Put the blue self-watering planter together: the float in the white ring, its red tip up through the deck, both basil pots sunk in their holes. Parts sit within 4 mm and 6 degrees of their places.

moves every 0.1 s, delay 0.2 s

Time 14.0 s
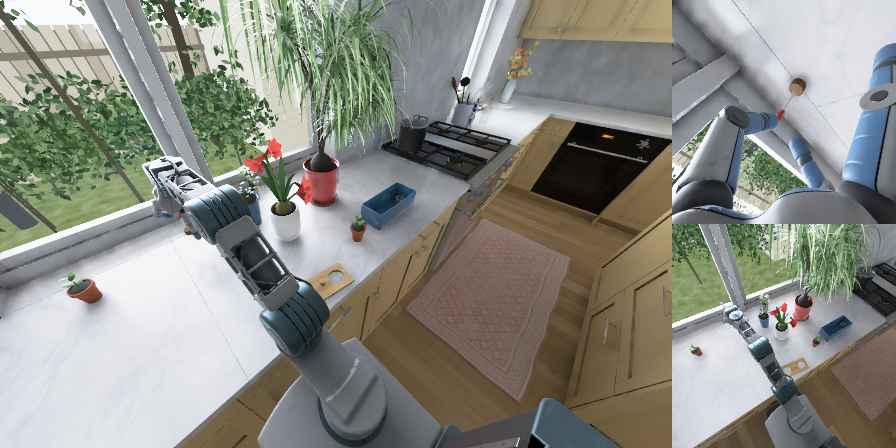C542 R354628406454580538436500424028t500477658i624500638m500524657r376500638e439573335 E457542

hold
R499502502
R497506504
R494511506
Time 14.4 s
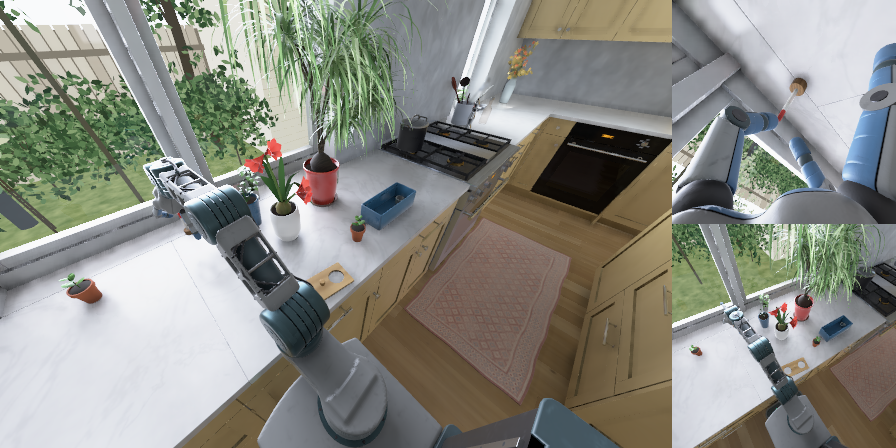C542 R354628407454580539436500424028t500477658i624500638m500524657r376500638e439573335 E457542

R492514508
R492515509
R492515508
R494513507
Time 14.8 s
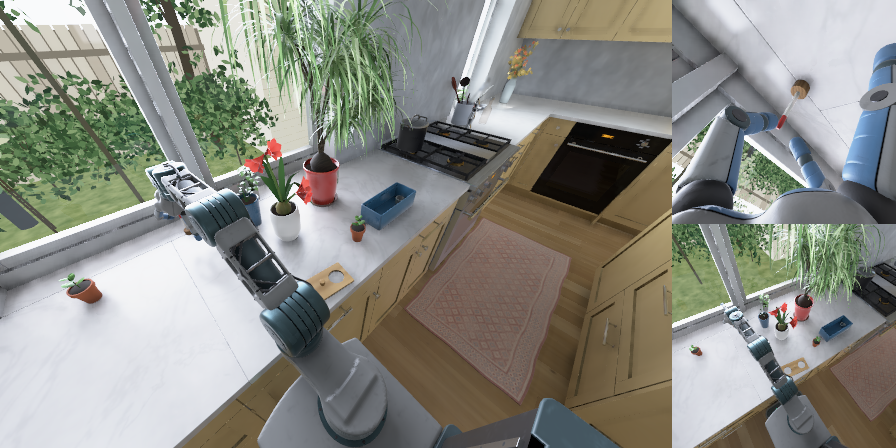C542 R351633410454580539436500424028t500477658i624500638m500524657r376500638e435578338 E457542

R495510506
R496507504
R497505503
hold
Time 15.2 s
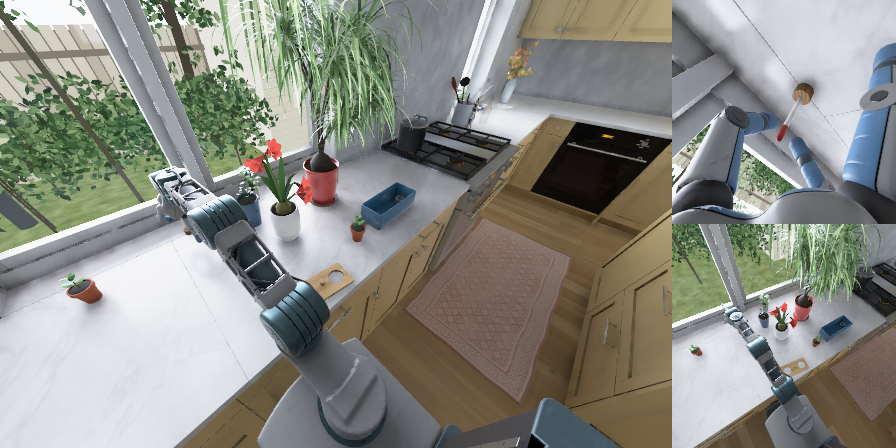C542 R348638412454580539436500424028t500477658i624500638m500524657r376500638e433583340 E457542

R500501500
hold
hold
Rt500506500m500494500
